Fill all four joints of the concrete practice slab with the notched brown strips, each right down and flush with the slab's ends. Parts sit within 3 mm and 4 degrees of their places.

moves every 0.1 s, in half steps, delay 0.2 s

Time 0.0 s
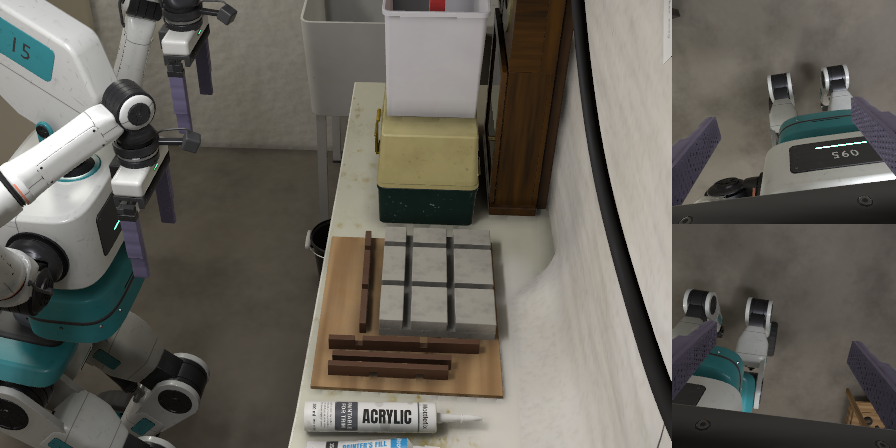C539 R418740529500600500484500401128e360700489 L427723605500600500485500401128e398691665

hold
B502500504
B506500514
B511500527
B516501539
L501500501 B520501550
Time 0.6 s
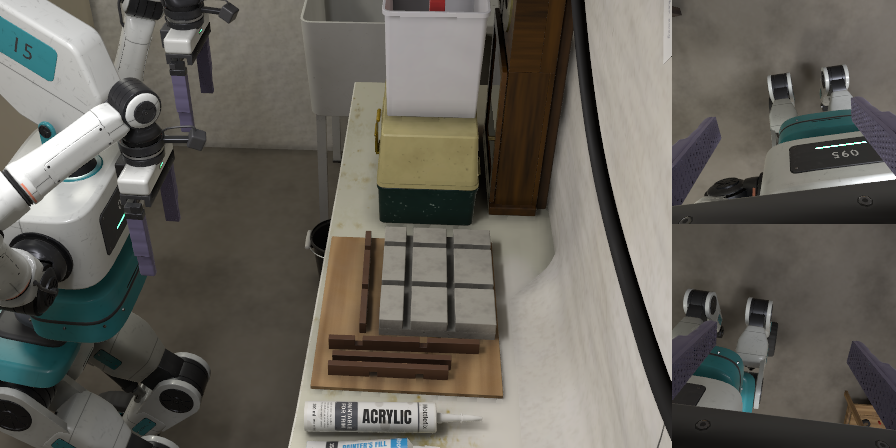C539 R423740531501600500489500401128e367700489 L429723608500600500489500401128e398691667

R503500503 B524501560
B527501567
B529502571
B530502572
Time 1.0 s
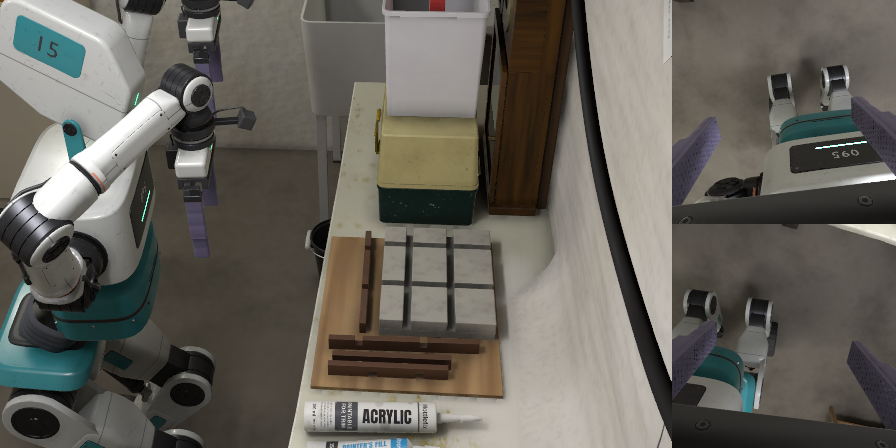C539 R443740544500600500506500400128e396700493 L435723621500600500507500400128e394691673

B529502571
L499500501 B527502568
B525502563
B522501555
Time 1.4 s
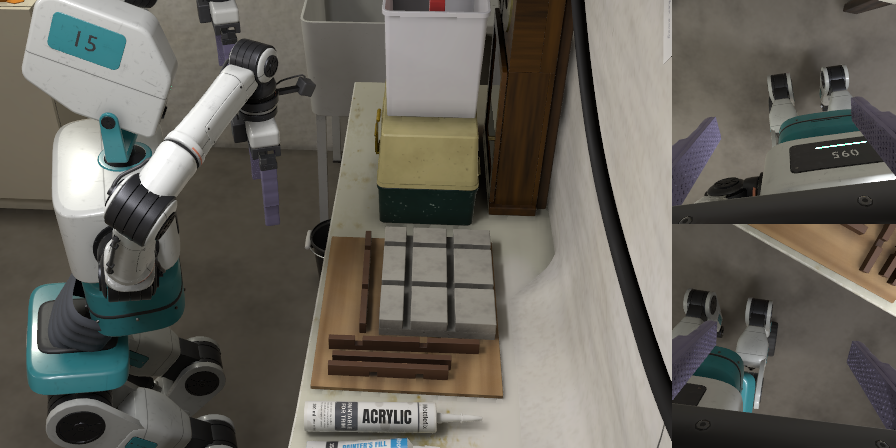C539 R465740565500600500528500404128e430699505 L440723639500600500529500404128e389691680

B518501544
L500500497 B513501532
R499500499 B508500520
hold
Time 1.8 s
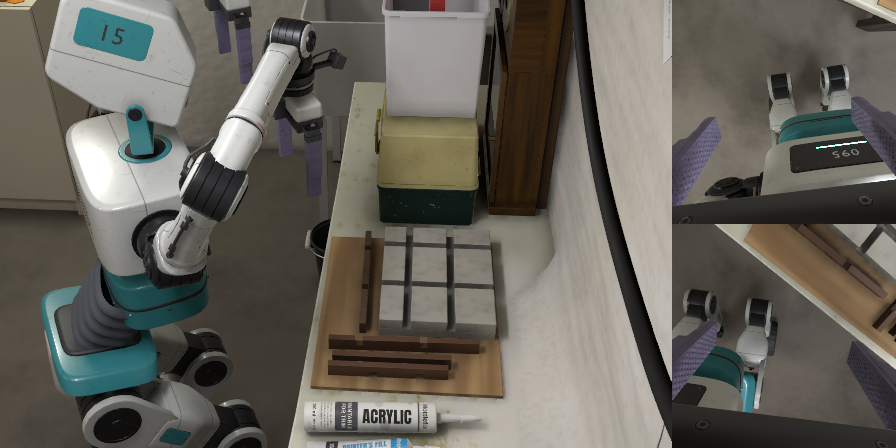C539 R476740581500600500542500409128e450699516 L441723650500600500542500409128e384691684

R499500496 L500500497
hold
hold
hold
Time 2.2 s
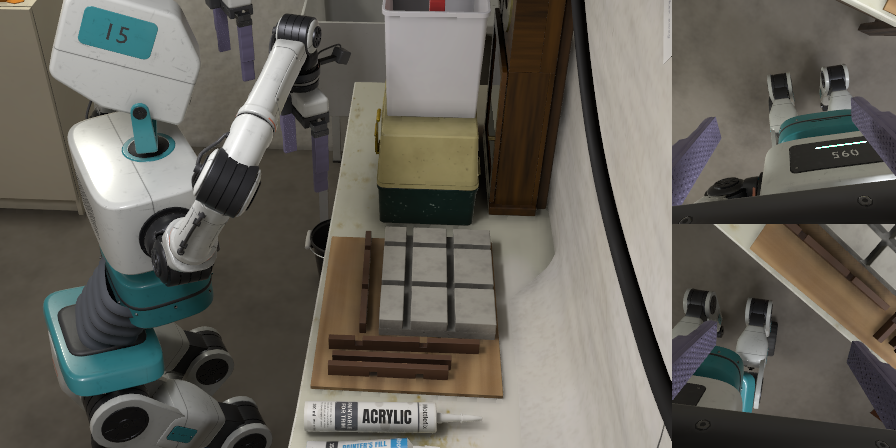C539 R477740582500600500543500410128e452700517 L441723651500600500543500410128e384691684

hold
R501502499500500500460
R506506492500502500460
R514514482500504500460
R523528469500508500460
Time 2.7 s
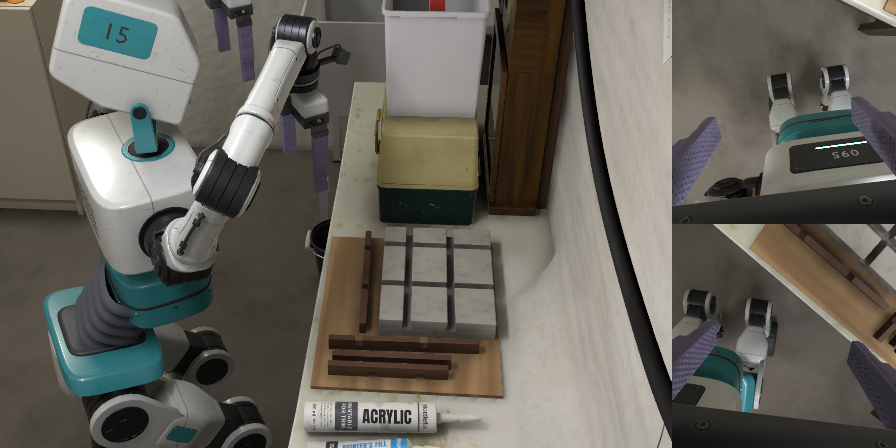C539 R478741581500600500542500409116e452700516 L441723651500600500543500410128e384691684

R532540455500512500460
R544550442500516500460
R549558432500520500472
R555566424500522500500
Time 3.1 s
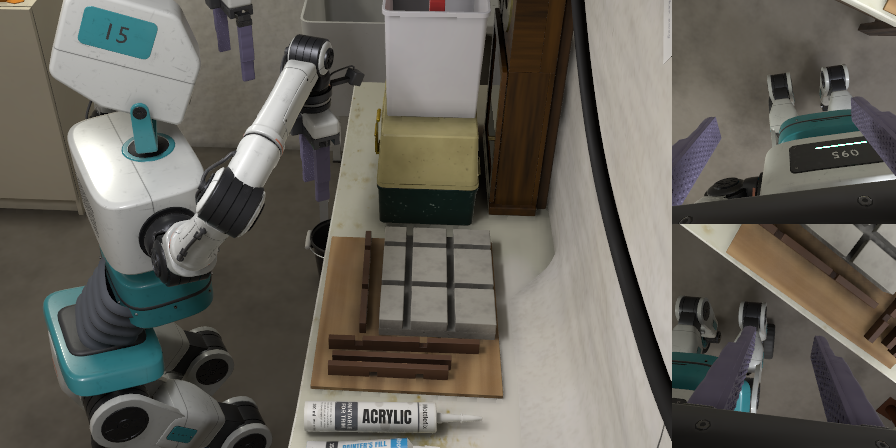C539 R485749572500600500534500406035e454706508 L441723651500600500543500410128e384691684

R560570420499522499500
R561574418499522499500
R561576416497522500500e501556456
R560574417497522500500e496550463
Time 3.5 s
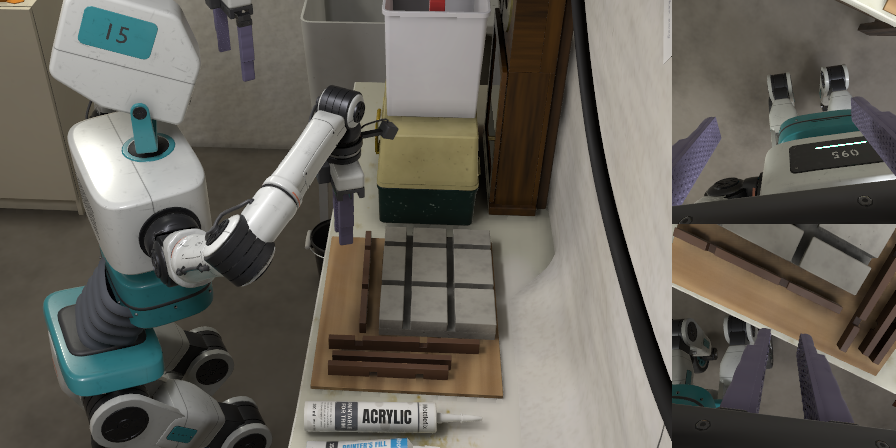C539 R498765554500600501518501402027e457721495 L441723651500600500543500410128e384691684

R558570421499522499500
R554568428499520499500
R546562437499516499500
R538550450499514499500
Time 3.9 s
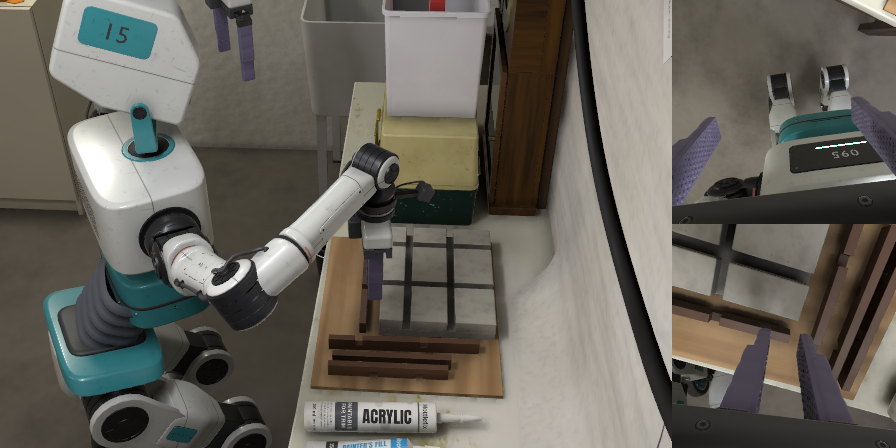C539 R510781537500600501501501400027e458734487 L441723651500600500543500410128e384691684

R528542462499510499500
R517530477499506499500
R508518491
R503508497
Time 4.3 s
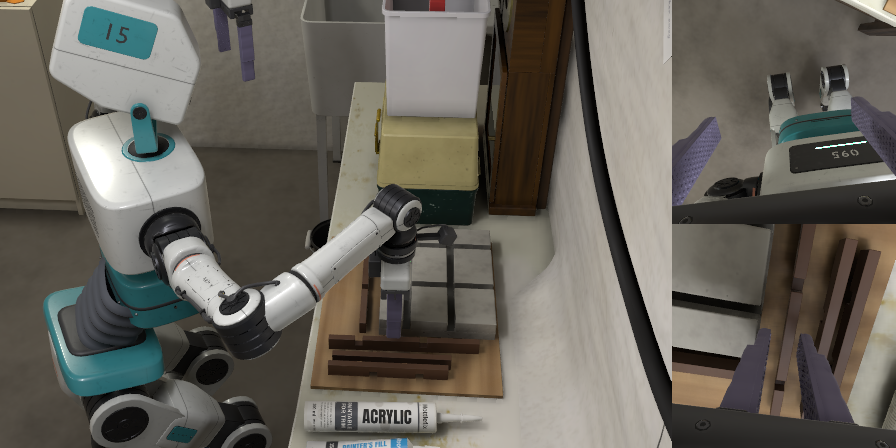C539 R516791529500600501494501400027e458742484 L441723651500600500543500410128e384691684

hold
hold
hold
R500506500
R500514500
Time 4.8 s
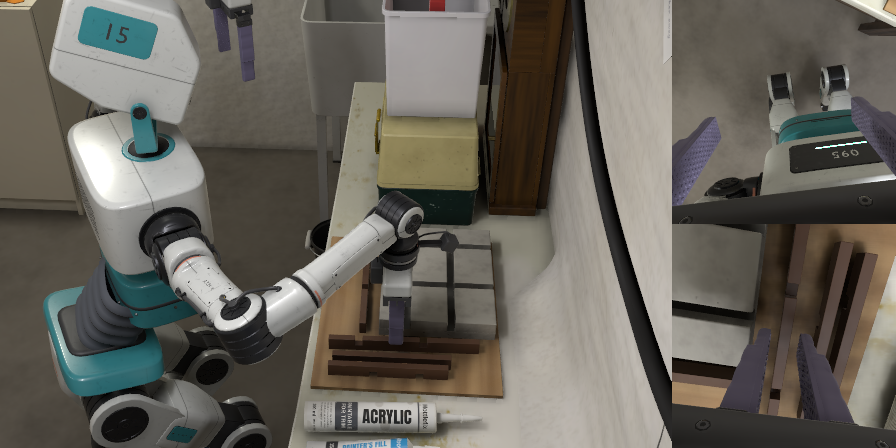C539 R517792528500600500493500400027e459743484 L441723651500600500543500410128e384691684

R501516499
R501514499
R500510500
hold
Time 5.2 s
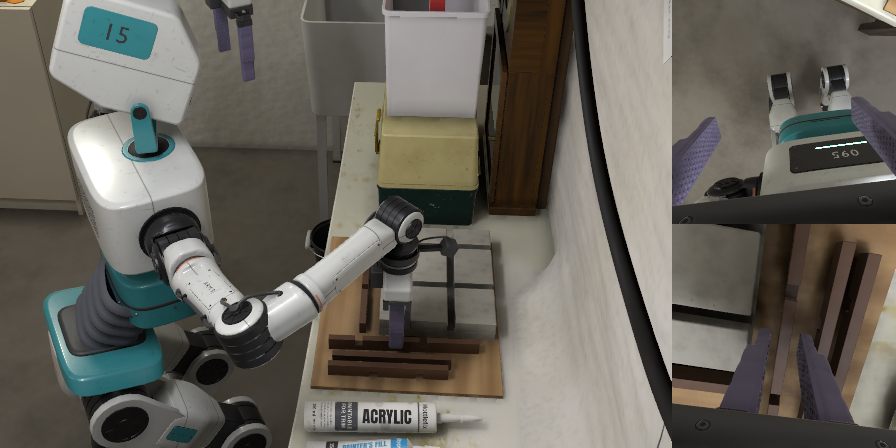C539 R517795528500600500493500400027e459745484 L441723651500600500543500410128e384691684

hold
R499500499499500501473
hold
R500500500500500500500
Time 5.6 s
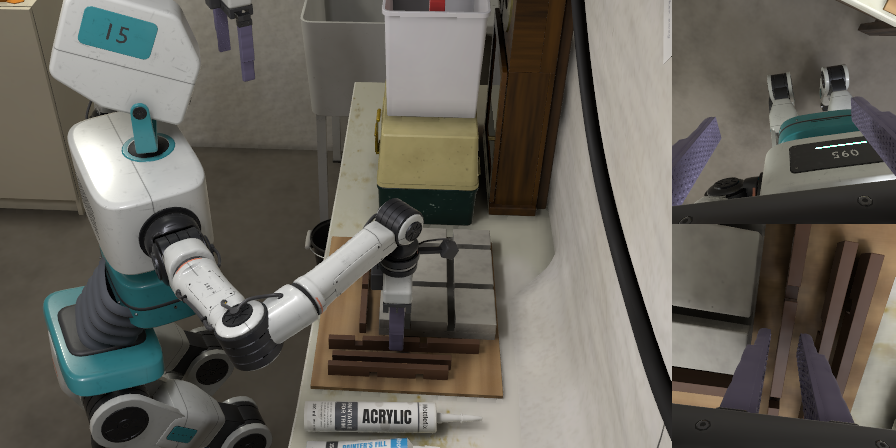C539 R517796528500600500493500400027e459745484 L441723651500600500543500410128e384691684

hold
hold
hold
hold
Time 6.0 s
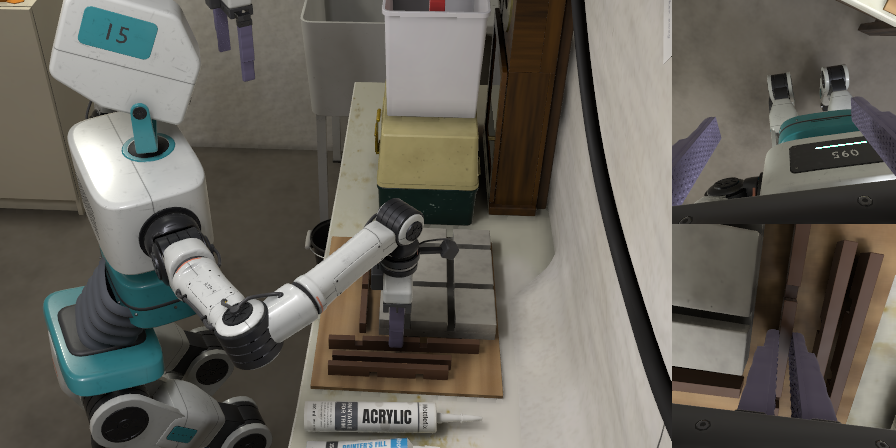C539 R517796528500600500493500400011e459745484 L441723651500600500543500410128e384691684

hold
R500486500
R501472501
R505456509500508500500
R510446518500518500500
R520446531500532500500
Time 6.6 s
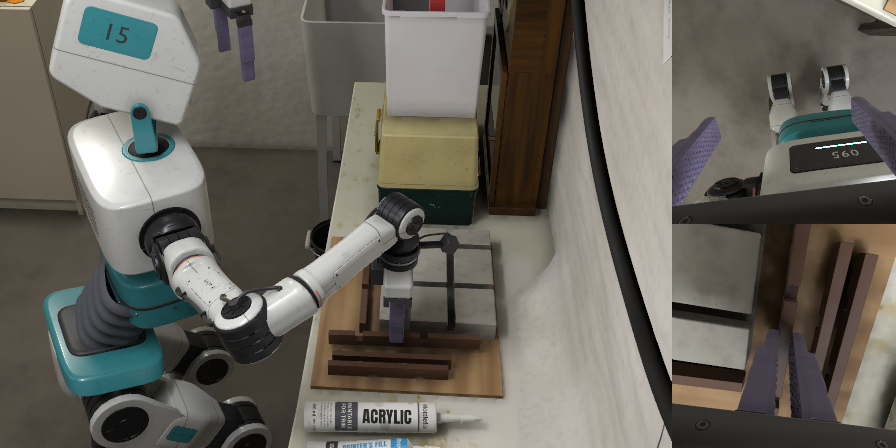C539 R517790529500600500491500400011e459740485 L441723651500600500543500410128e384691684

R527452543501544499500
R537468556500556497500
R542484565500566497500
R546494569501572499500
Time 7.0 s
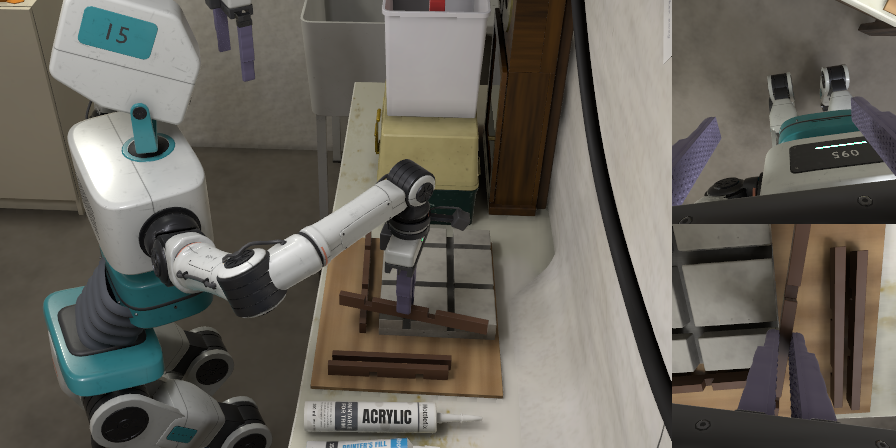C539 R523780538500600500459500409011e462724496 L441723651500600500543500410128e384691684

R548498572501576499500
R548500572501578499500
R547500573500576497500e544492570
R546502569500570497500e549514555
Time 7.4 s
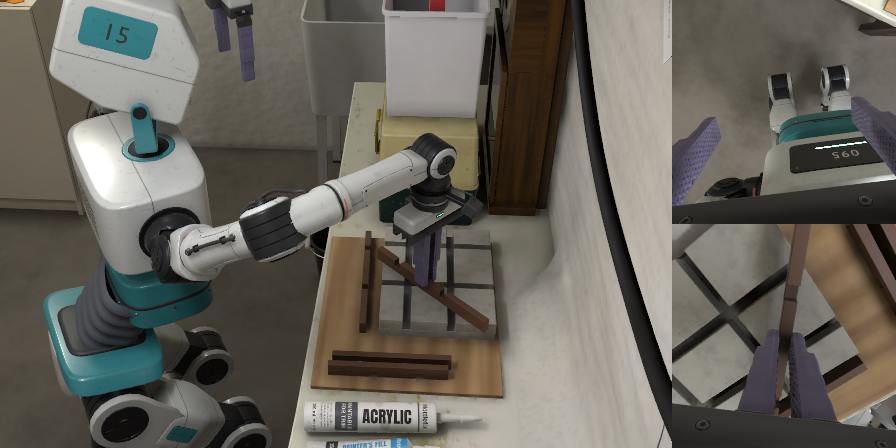C539 R533779554499600500416499446011e470714514 L441723651500600500543500410128e384691684

R541504560501566499500e547524547
R534506550501556499500e540524539
R528510540501544499500e529518536
R518512527501530499500e517512522
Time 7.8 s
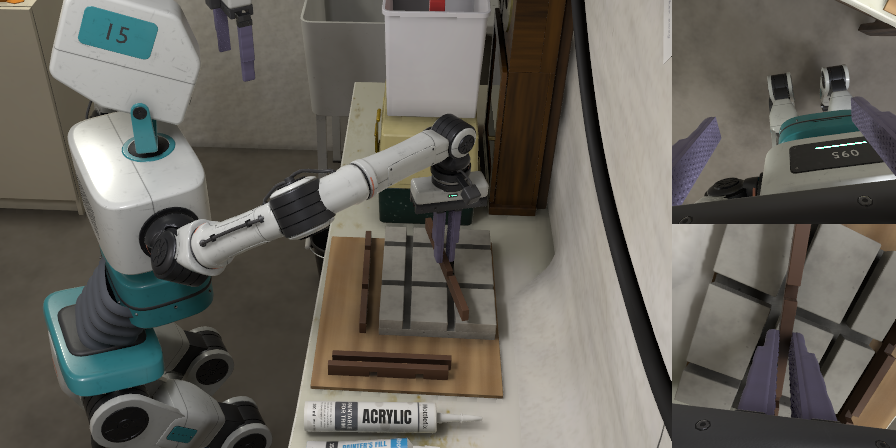C539 R542780568500600500400500493011e481718526 L441723651500600500543500410128e384691684

R511512515500516500500e509510510
R504508504e507510499
R501506501e505510493
R500504500e500506494
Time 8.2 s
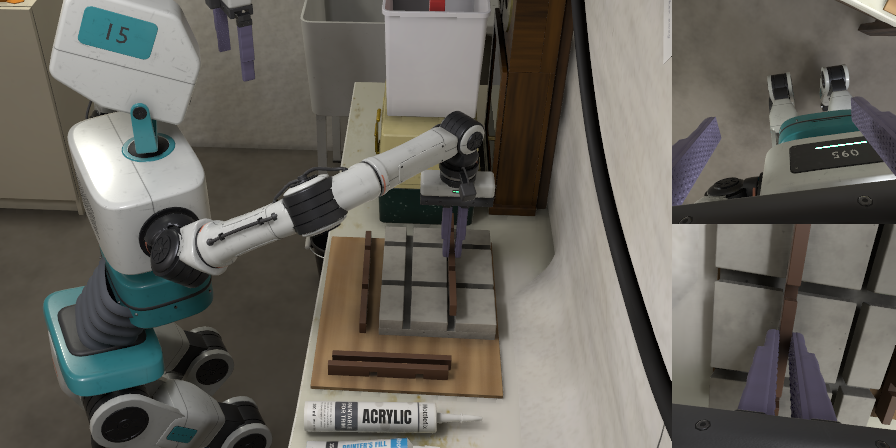C539 R545782572500600500400500508011e484721529 L441723651500600500543500410128e384691684

Re499502499
hold
hold
R499504499
R499508496499502499500
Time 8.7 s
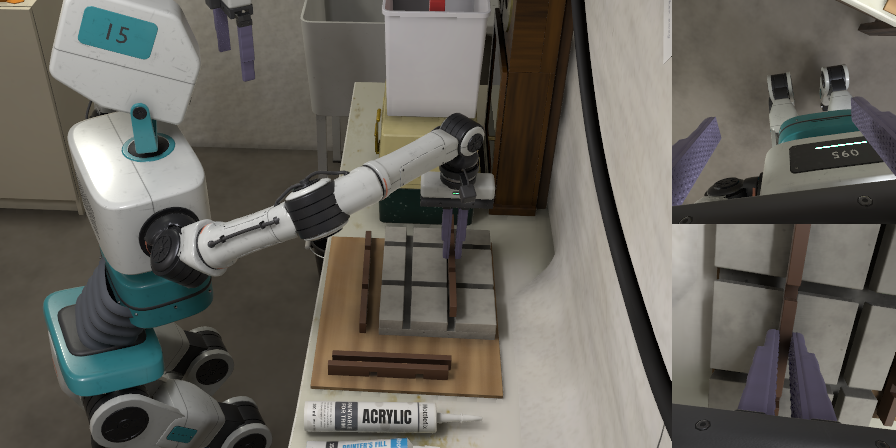C539 R545783572500600500400500508011e484722529 L441723651500600500543500410128e384691684

R499514496
R499516499
R500520500
R500520500
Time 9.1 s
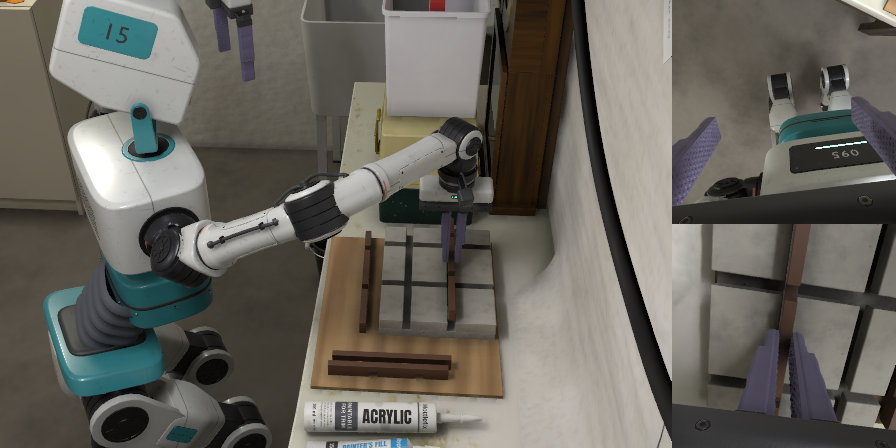C539 R545786571500600499400500509011e484722527 L441723651500600500543500410128e384691684

R500518500
R500514500
R500508500
R500504500500500500515
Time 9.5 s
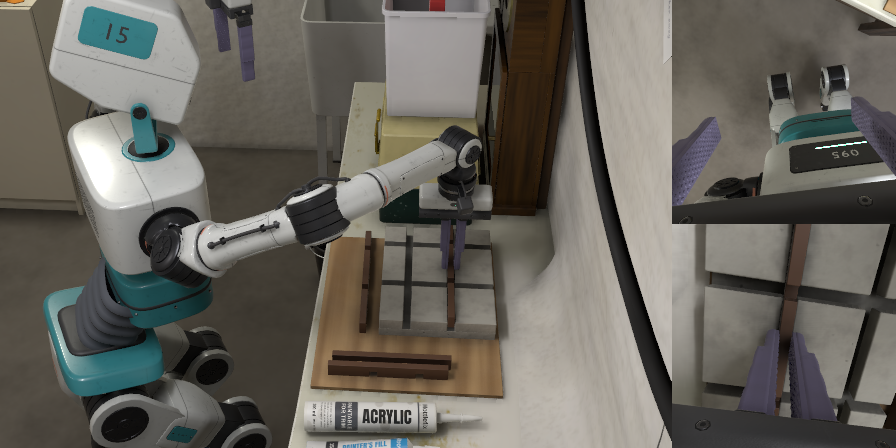C539 R545790571500600500400500509011e485723527 L441723651500600500543500410128e384691684

hold
hold
hold
hold
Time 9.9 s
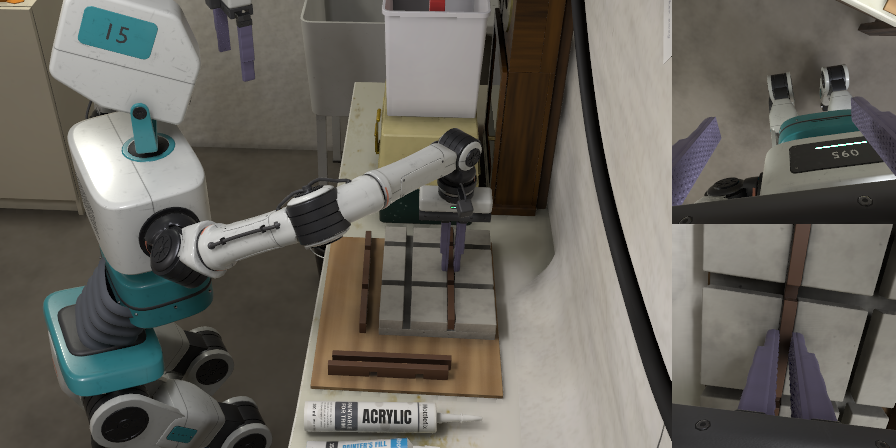C539 R545791571500600500400500509011e485723527 L441723651500600500543500410128e384691684

hold
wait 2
R497492500
R490484501
R473478503
